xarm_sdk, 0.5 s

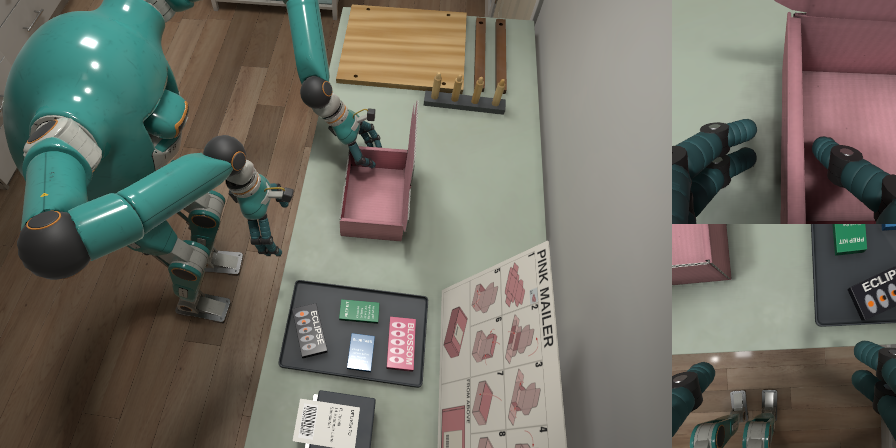R 457 -233 163, 27 1 -96, 1 -100 -1, 100, tips 0 -60 146, 12 58 147, -12 58 146. L 620 71 44, 56 -3 -83, 0 -100 3, 40, tips 0 29 145, 12 -27 147, -12 -28 146. Base. Camera 692 -752 1095, -11 50 -86, 99 16 -3
right.set_servo_cartesian([457.0, -233.4, 162.8, -179.3, -15.6, 0.1])
right.set_gripper_position(676)
right.move_thumb(0.0, -59.6, 145.9)
right.move_index(11.5, 57.9, 146.7)
right.move_middle(-11.5, 57.8, 146.3)
left.set_servo_cartesian([619.8, 71.2, 44.3, 177.6, -34.3, 1.6])
left.set_gripper_position(268)
left.move_thumb(0.0, 29.4, 145.5)
left.move_index(11.5, -27.5, 146.6)
left.move_middle(-11.5, -27.6, 146.5)
base.move(0.0, 0.0, 0.0)

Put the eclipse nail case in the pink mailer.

right.set_gripper_position(681)
right.move_thumb(0.0, -59.6, 145.8)
right.move_index(11.5, 58.5, 146.4)
right.move_middle(-11.5, 58.1, 146.3)
left.set_servo_cartesian([576.9, 95.5, 123.4, 178.2, -31.5, 1.3])
left.set_gripper_position(269)
left.move_thumb(0.0, 29.3, 145.7)
left.move_index(11.5, -27.4, 146.7)
left.move_middle(-11.5, -27.4, 146.4)
base.move(0.2, 0.0, 0.0)
